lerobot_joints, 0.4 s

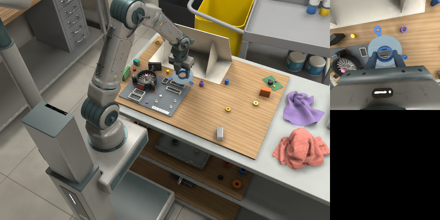R joints 10 28 -5 115 8 29 -19, 529 -112 116, 14 -1 -99, -4 -100 1, 46. Torso joints 524. Base. Camera -474 -606 1180, 55 33 -77, 48 -88 -3
{"j1.pos": 9.6, "j2.pos": 27.6, "j3.pos": -5.4, "j4.pos": 115.4, "j5.pos": 8.0, "j6.pos": 29.1, "j7.pos": -18.6, "grip.pos": 42, "t1.pos": 524.0, "forward.pos": 0.0, "left.pos": 0.0, "turn_left.pos": 0.0}

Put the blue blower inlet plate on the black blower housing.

{"j1.pos": -5.7, "j2.pos": 23.6, "j3.pos": -9.0, "j4.pos": 120.5, "j5.pos": 5.4, "j6.pos": 32.3, "j7.pos": -0.2, "grip.pos": 34, "t1.pos": 524.1, "forward.pos": 0.2, "left.pos": 0.0, "turn_left.pos": 0.0}
